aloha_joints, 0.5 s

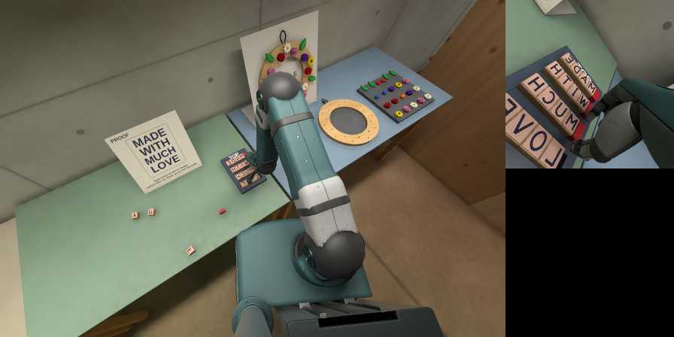R joints -14 64 118 -40 -17, 511 117 50, 9 -16 -98, 89 47 0, 20, tips 15 23 125, 15 71 125, 6 43 73. Torso joints 831. Base. Camera 6 168 945, 48 -4 -87, -8 -100 0
[-0.244, 1.109, 2.058, -0.698, -0.302, 0.20, 0.015, 0.023, 0.125, 0.015, 0.071, 0.125, 0.006, 0.043, 0.073, 0.831, 0.000, 0.000, 0.000]

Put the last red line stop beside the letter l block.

[-0.425, 1.027, 2.158, -0.629, -0.067, 0.12, 0.015, 0.029, 0.124, 0.015, 0.067, 0.125, 0.006, 0.044, 0.073, 0.831, 0.000, 0.000, 0.000]
